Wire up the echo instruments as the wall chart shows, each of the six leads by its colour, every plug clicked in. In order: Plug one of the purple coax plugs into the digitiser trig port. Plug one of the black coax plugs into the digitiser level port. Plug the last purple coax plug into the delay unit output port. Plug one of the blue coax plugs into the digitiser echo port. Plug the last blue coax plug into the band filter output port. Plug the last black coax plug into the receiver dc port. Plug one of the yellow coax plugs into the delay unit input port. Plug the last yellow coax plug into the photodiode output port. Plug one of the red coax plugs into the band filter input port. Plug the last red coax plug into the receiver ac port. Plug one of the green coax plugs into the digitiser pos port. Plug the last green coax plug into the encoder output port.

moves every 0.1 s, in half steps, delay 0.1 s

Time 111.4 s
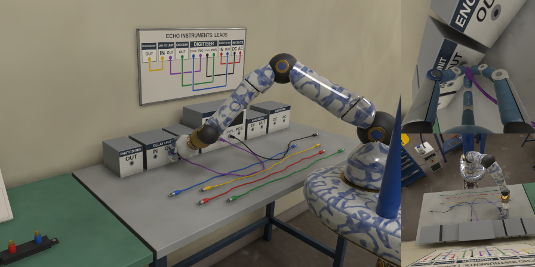C519 R477629563448557563537582456010t500487645i512507645m489506644e568537522

R493500512t500509495i486492491m513493492
R489500515t500510495i484490490m515492491
R487500519t500511494i482488488m518490488
R487500519i481487487m519490487
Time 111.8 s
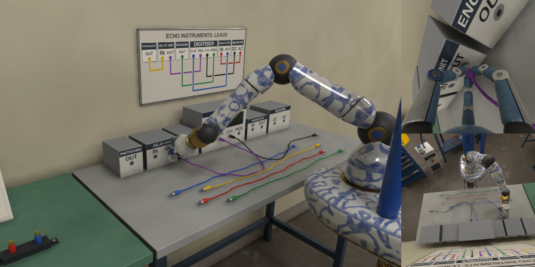C519 R475629564448557563537582456008t500490643i512508645m490507644e567538522

Rt500507496i480487486m519489487
Rt500507497i480487487
R498502506
R502502500
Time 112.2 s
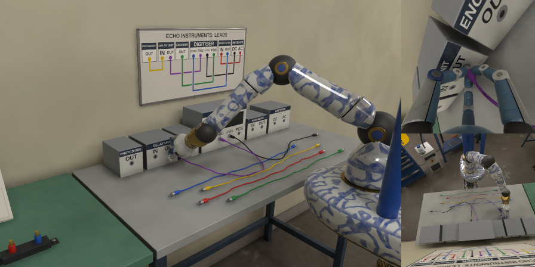C519 R475629564448557563537582456008t500490643i512508645m490507644e567538523

R504500498
R506500496i479489486m520491487
Rt500506497i482491488m518493489
Rt500508497i480490487m520493488
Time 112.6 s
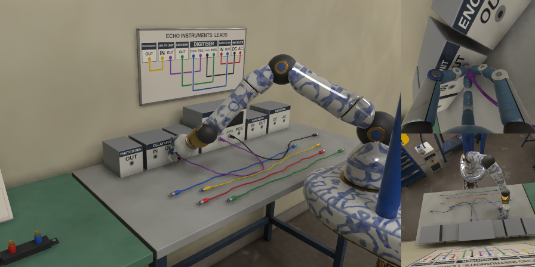C519 R476629564448557564536582456009t500488644i512507645m490506644e567538523

R504500498498500500500t500509496i479490486m521492487
hold
R500498500500500500500m521493486
hold
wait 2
